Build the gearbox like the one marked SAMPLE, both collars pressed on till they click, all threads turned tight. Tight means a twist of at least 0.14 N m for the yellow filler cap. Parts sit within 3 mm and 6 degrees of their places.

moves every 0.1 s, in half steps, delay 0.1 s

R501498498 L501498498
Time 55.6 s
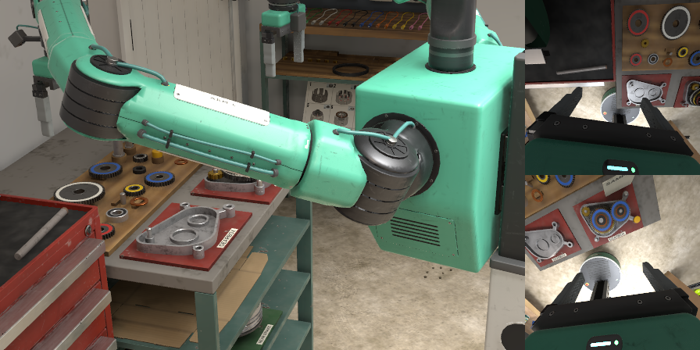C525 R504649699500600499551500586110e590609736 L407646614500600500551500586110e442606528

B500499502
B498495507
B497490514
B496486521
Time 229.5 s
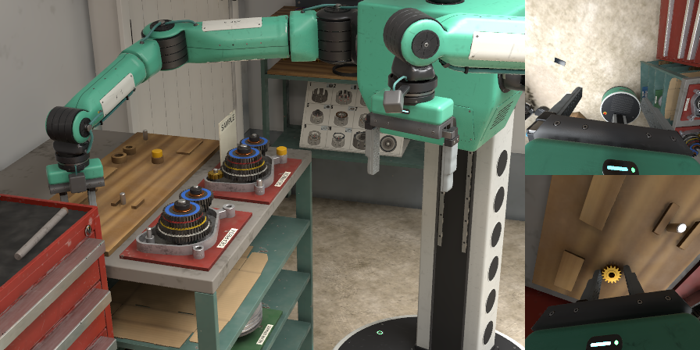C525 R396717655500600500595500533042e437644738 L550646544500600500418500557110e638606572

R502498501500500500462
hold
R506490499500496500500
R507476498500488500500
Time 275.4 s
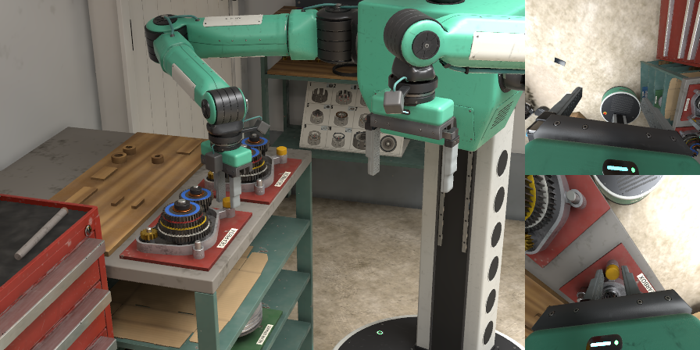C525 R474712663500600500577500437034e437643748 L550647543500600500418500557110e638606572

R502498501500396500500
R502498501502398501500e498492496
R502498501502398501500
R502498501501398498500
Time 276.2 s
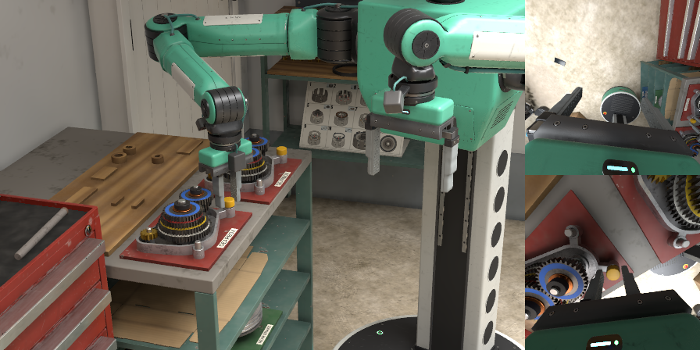C525 R474711663500600500563500578034e437642748 L550647543500600500418500557110e638605572

R503498500502398501500
R503498500500398500500
R502498501500396500500e498492496
R502498501500396500500
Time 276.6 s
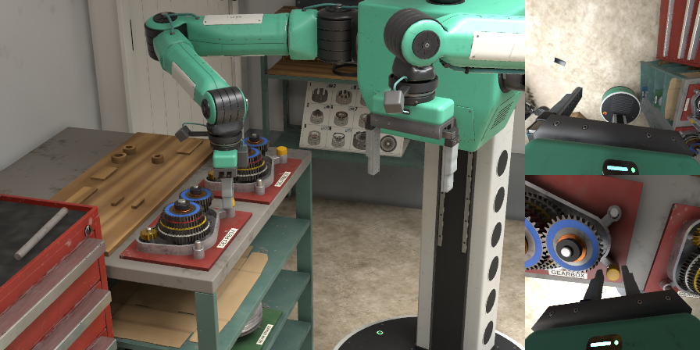C525 R474711663500600500490500600034e437642748 L550646543500600500418500557110e638606572

R502498501500396500500
R502498501502404501500
R502498501502440501500
hold
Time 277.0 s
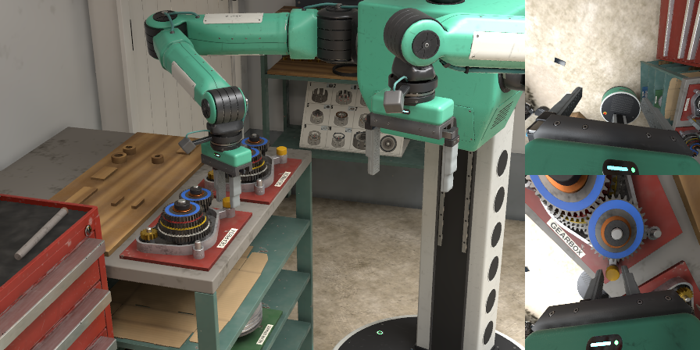C525 R474711663500600500427500568034e437641748 L550646543500600500418500557110e638606572

hold
R502498501500500500466
hold
hold
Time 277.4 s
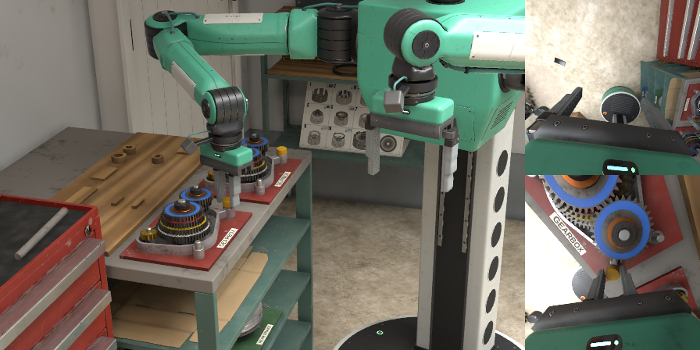C525 R474711663500600500424500565025e437641747 L550646543500600500418500557110e638606572

hold
R502498501500508500500
R502498501500544500500
R502498501500582500500e498498496
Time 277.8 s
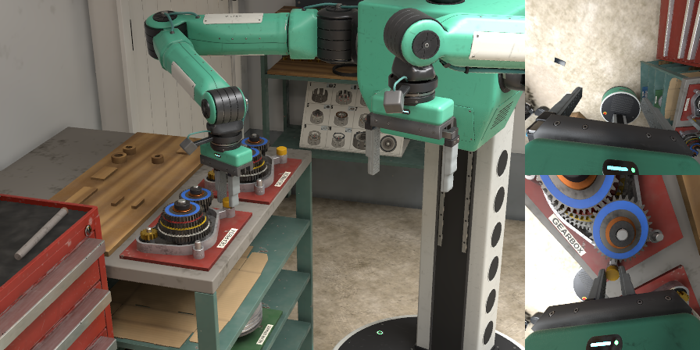C525 R474711663500600500429500570024e437641747 L550646543500600500418500557110e638606572

R502498501497600500500
R502498501497602500500
R502498501498604499500e500500497
R503498500497604500500
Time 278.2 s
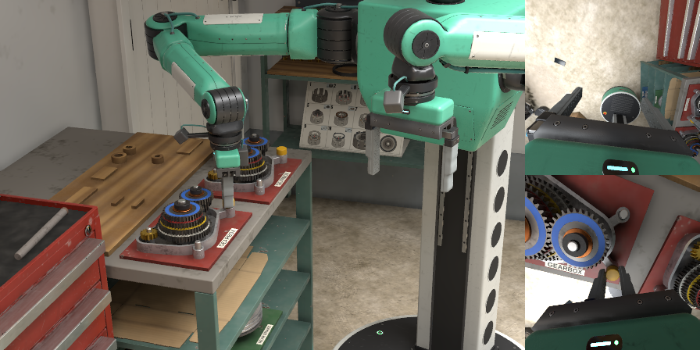C525 R474711663500600501495499600024e437641748 L550646543500600500418500557110e638606572

R503498500497604500500
R503498500497602500500
R501498498497602500500e501504496
R501498498497604500500
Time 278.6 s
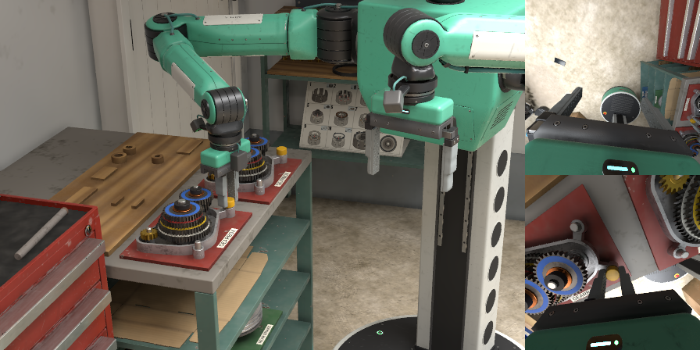C525 R474711663500600501560499580024e437642748 L550646544500600500418500557110e638606572

R501498498496604502500
R501498498498604503500e498500499
R500498497499604502500
R500498497498604503500
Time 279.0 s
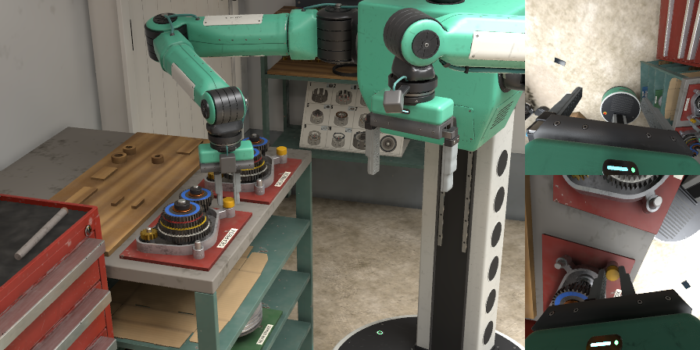C525 R474711663501600501599499515024e437642748 L550646544500600500418500557110e638606572

R500498497498604503500
R500496497499604502500e498500499
R500496497499604502500
R498496499498604503500
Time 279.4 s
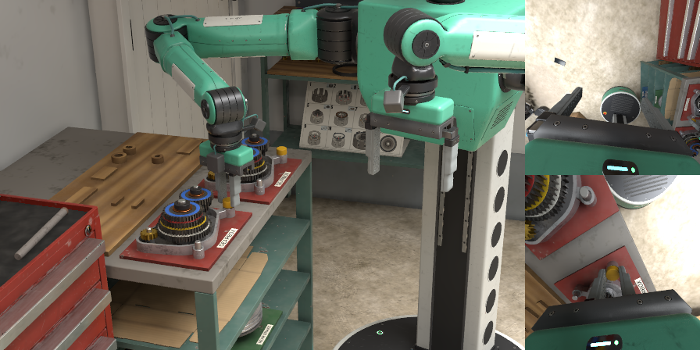C525 R474711663501600501574500432024e437643748 L550646544500600500418500557110e638606572

R498496499498604503500e500500497
R498496499499604502500
R498496499499602502500
R497496500499602502500
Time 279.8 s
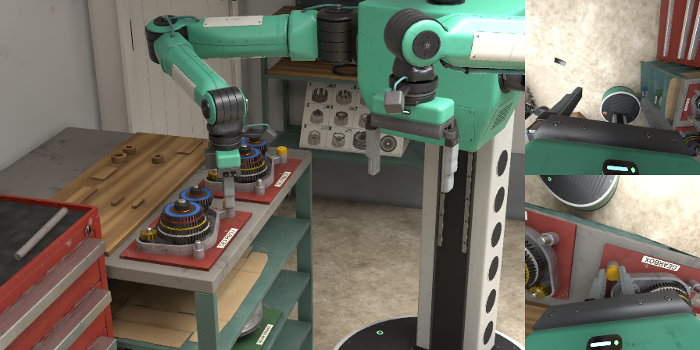C525 R474712663501600500514500401024e437644748 L550647543500600500418500557110e638606572

R497496500499604502500e501502496
R497496500500598503500
R497496500499560502500
R497496500499522502500
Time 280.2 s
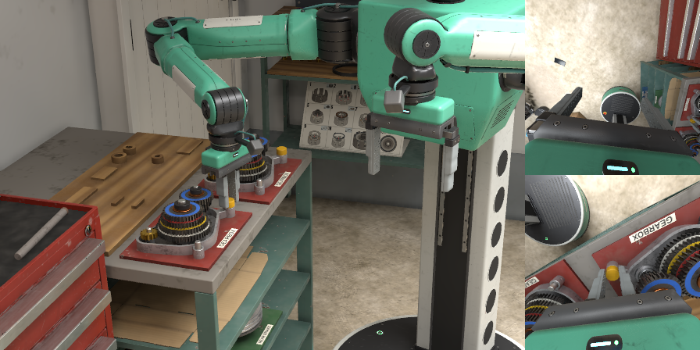C525 R474712663501600500438501422024e437645748 L550646543500600500418500557110e638605572

hold
hold
R497496500500500503510
hold
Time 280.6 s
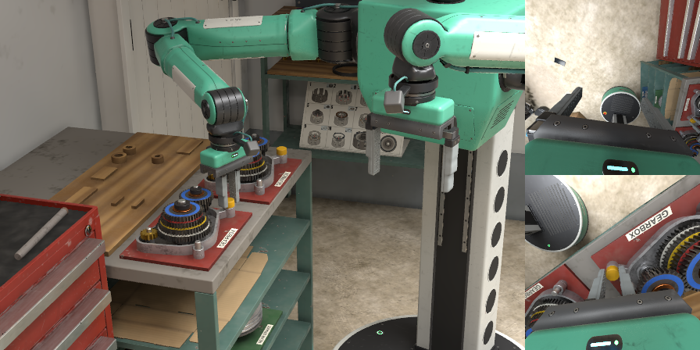C525 R474712663501600500434501425025e437645748 L550646543500600500418500557110e638605572

hold
hold
hold
hold
R503500502500492500500
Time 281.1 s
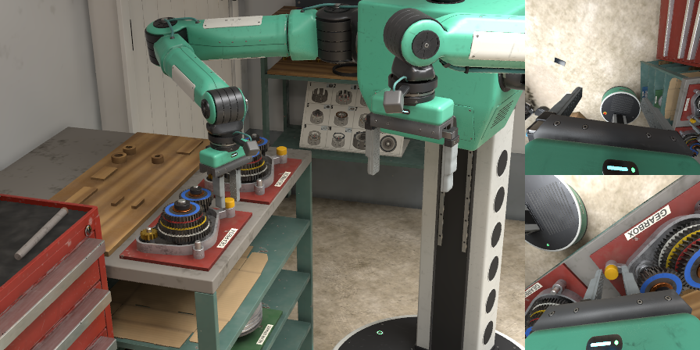C525 R474711663500600500434500425034e437645748 L550646543500600500418500557110e638605572

R502500501500456500500
R502500501500418500500e498494499
R502498501500400500500
R502496501500396500500
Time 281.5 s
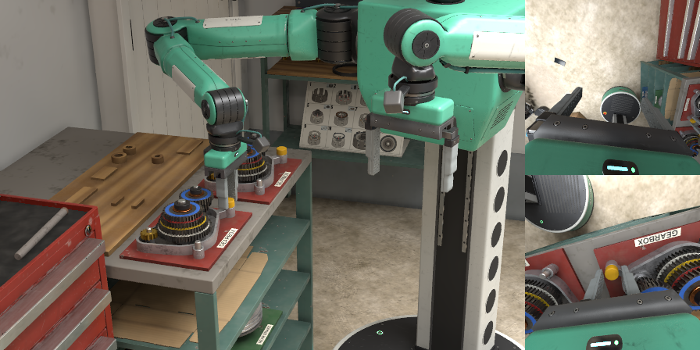C525 R474712663500600500471500404034e437644748 L550647543500600500418500557110e638605572

R502498501500396500500
R502500501502396501500e498494496
R502498501502396501500
R502496501500398500500
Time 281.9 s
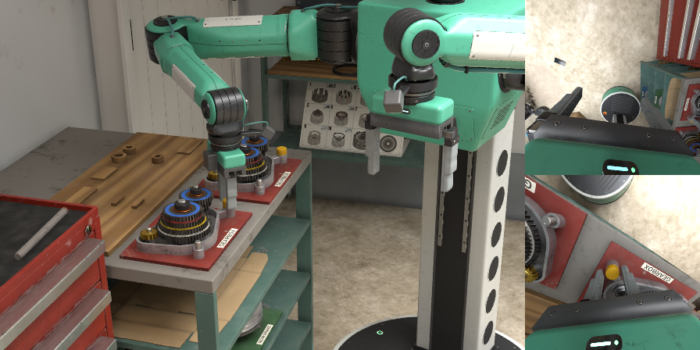C525 R474712663500600500548500412034e437644748 L550646544500600500418500557110e638606572

R502498501500398500500
R502498501502396501500e499492492
R502498501502396501500
R503498500500398500500
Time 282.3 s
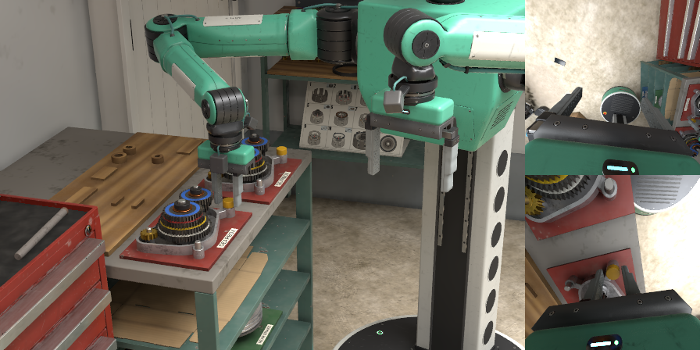C525 R474712663500600500593500462034e437643748 L550646544500600500418500557110e638606572

R503500502501398498500
R502498501500396500500e500494493
R502498501500396500500
R502498501502398501500
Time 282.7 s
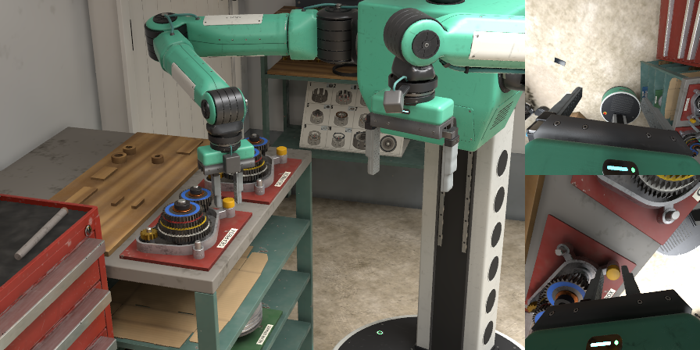C525 R474712663500600500588500548034e437642748 L550646543500600500418500557110e638606572

R502498501502398501500
R502498501500398500500
R502498501500396500500e499492494
R502498501500396500500
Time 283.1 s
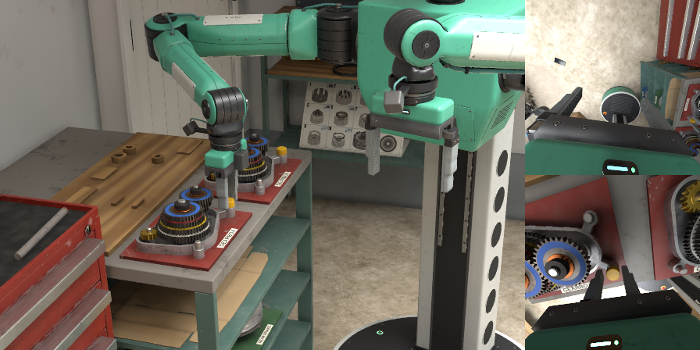C525 R474712663500600500529500596034e437642748 L550647543500600500418500557110e638606572

R503498500502398501500
R502498501502398501500
R502498501503398500500
R502498501501404498500e499496494
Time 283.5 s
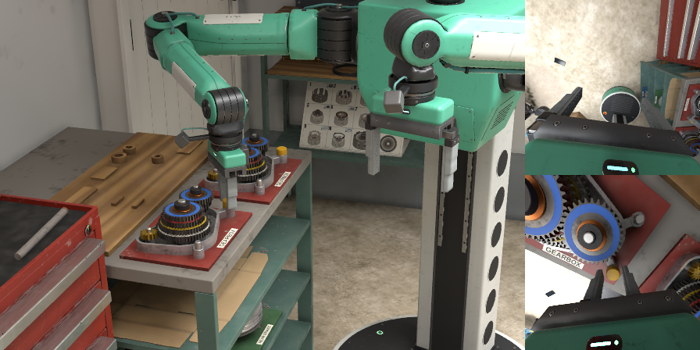C525 R474712663500600500453500588034e437641748 L550646543500600500418500557110e638606572

R502498501500440500500
hold
hold
R502498501500500500466
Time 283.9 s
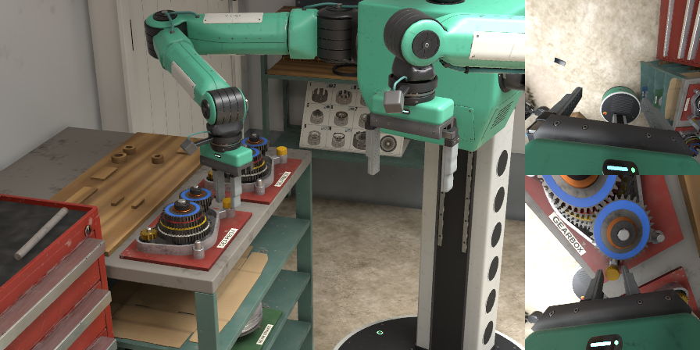C525 R474712663500600500424500565034e437640748 L550646543500600500418500557110e638605572

hold
hold
hold
R502498501500508500500
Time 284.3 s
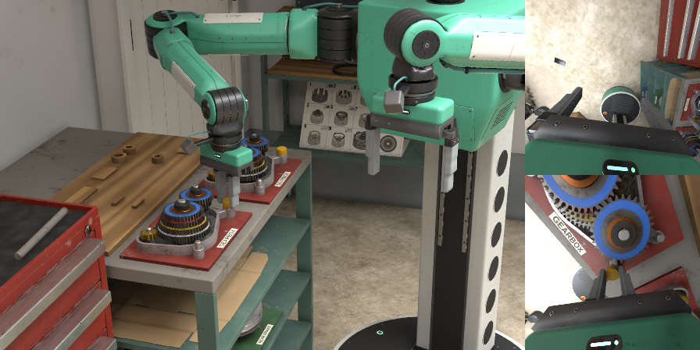C525 R474712663500600500424500565024e437641748 L550646543500600500418500557110e638606572

R502498501500544500500
R502498501500582500500
R502498501499600502500e499500494
R502498501499602502500
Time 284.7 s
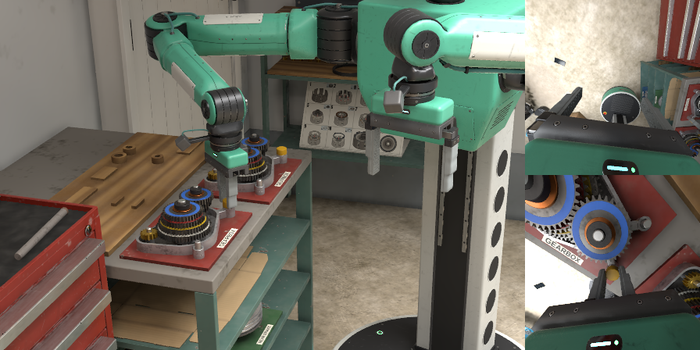C525 R474712663500600500458500591024e437641748 L550646543500600500418500557110e638606572

R502498501498602499500
R503498500497604500500e500502497
R503498500499604502500
R501498498497602500500
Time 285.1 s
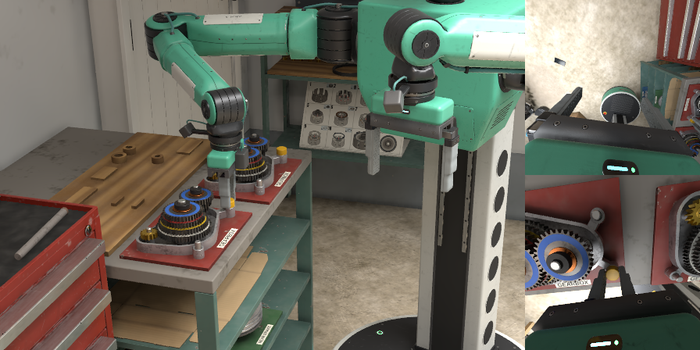C525 R474712663500600501534499594024e437641748 L550646544500600500418500557110e638605572

R501498498497602500500e499502502
R501498498497604500500
R501498498499604502500
R501496498498602503500
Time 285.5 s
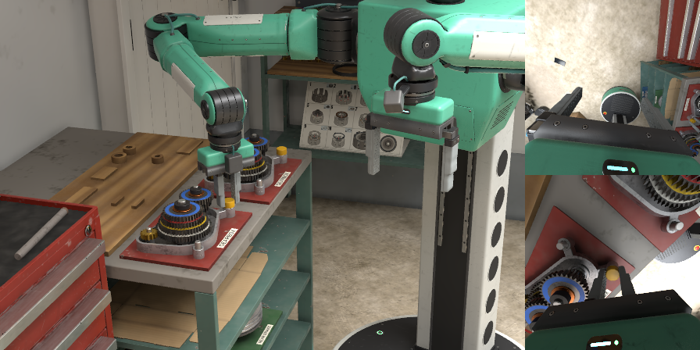C525 R474712663501600501586499551024e437642748 L550646544500600500418500557110e638606572

R501496498498604503500e500502497
R500496497498604503500
R500496497498604503500e498500499
R500496497498604503500
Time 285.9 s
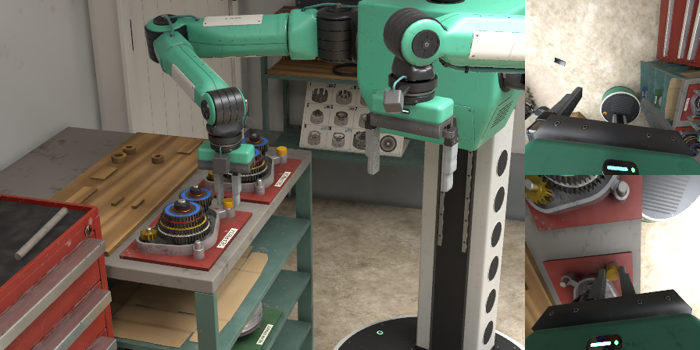C525 R474712663501600501597499475024e437643748 L550646544500600500418500557110e638605572

R498496499498604503500
R498496499498602503500e500500497
R498496499499604502500
R498496499499604502500
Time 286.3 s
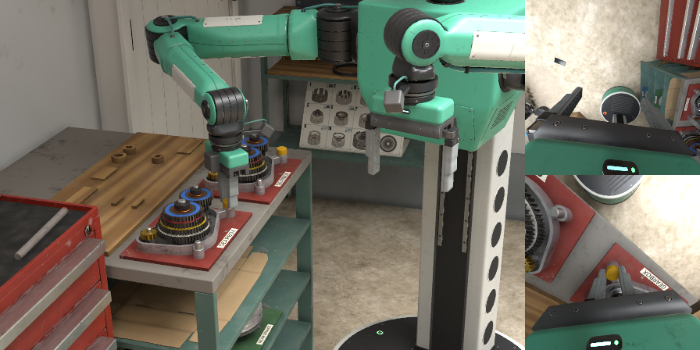C525 R474712663501600500542500409024e437644748 L550646543500600500418500557110e638605572

R498496499499604502500e500500493
R498496499499604502500
R497496500499604502500
R497496500499596502500
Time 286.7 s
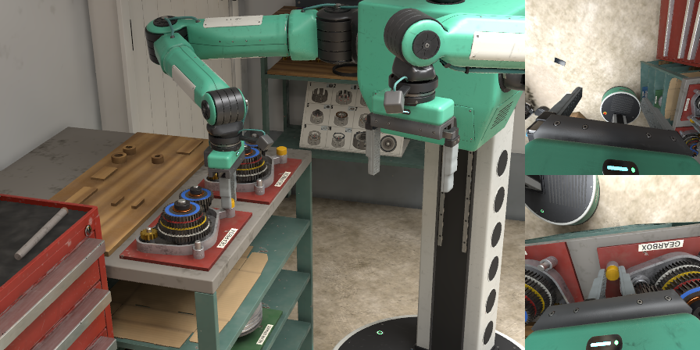C525 R474712663501600500466500406024e437644748 L550647543500600500418500557110e638606572

R500496500499562502500
hold
hold
hold
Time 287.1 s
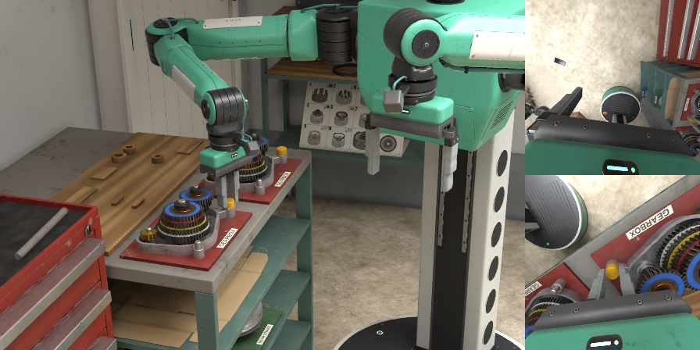C525 R474712663500600500435500424024e437645748 L550646544500600500418500557110e638605572

R501496498500502500510
R501496498500502500508
R503498500
hold
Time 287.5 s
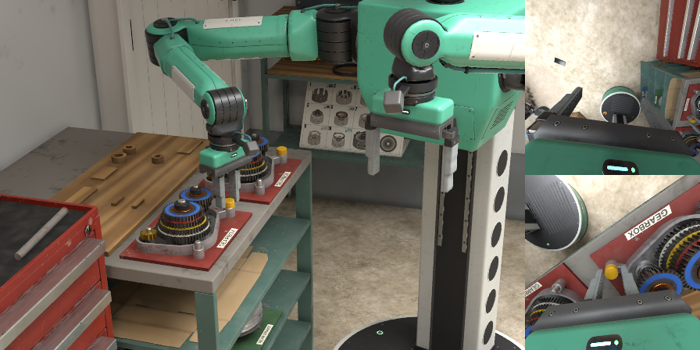C525 R474711663500600501435501424032e437645748 L550647543500600500418500557110e638605572

R503492502
R502478501
R502456501e498478499
R502432501
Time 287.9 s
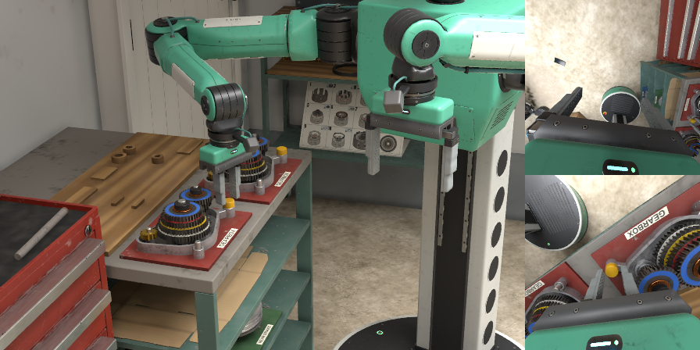C525 R474708663500600500435501424032e437645748 L550646543500600500418500557110e638605572

R502416501
R502410501
R502416501
R503432500
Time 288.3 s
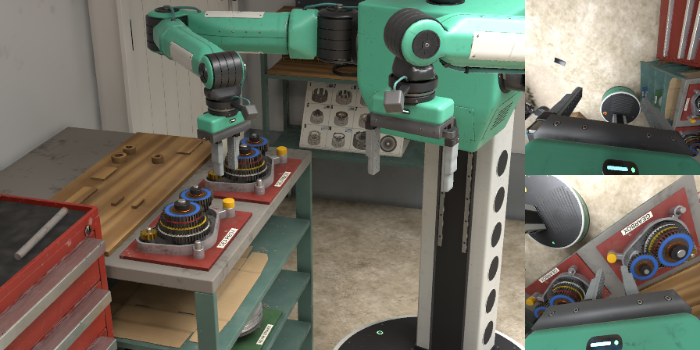C525 R474693663500600500435500424032e437638749 L550646543500600500418500557110e638606572

R503450500500500500540
R502468501500500500540
R502482501500500500540
R502492501500500500523
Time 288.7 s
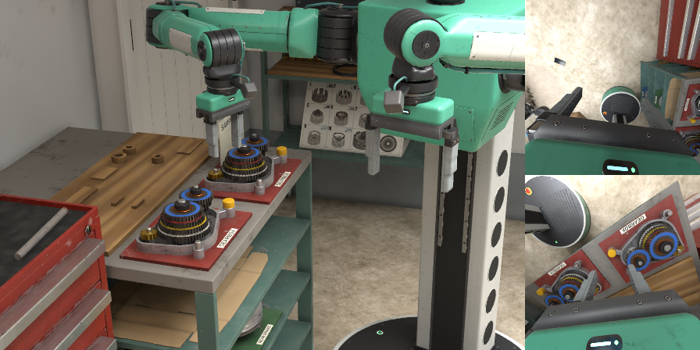C525 R474681663500600500435500424068e438635749 L550646543500600500418500557110e638606572

hold
hold
hold
hold
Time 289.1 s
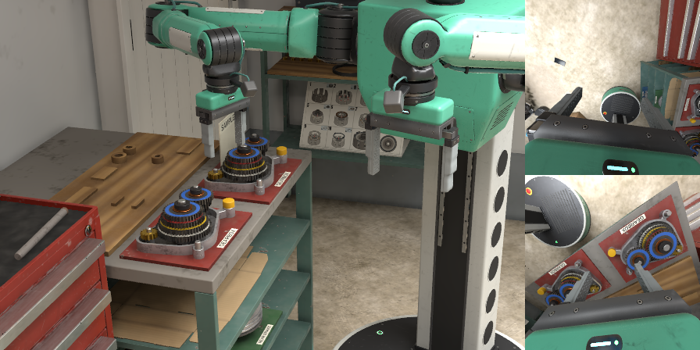C525 R474681663500600500435500424080e438635749 L550646543500600500418500557110e638606572

hold
hold
hold
hold
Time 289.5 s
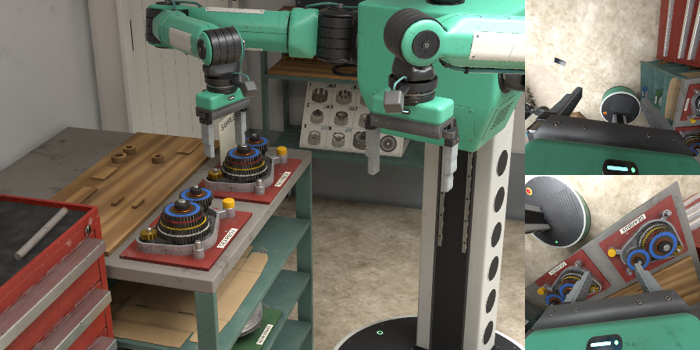C525 R474681663500600500435500424080e438635749 L550646543500600500418500557110e638606572

done
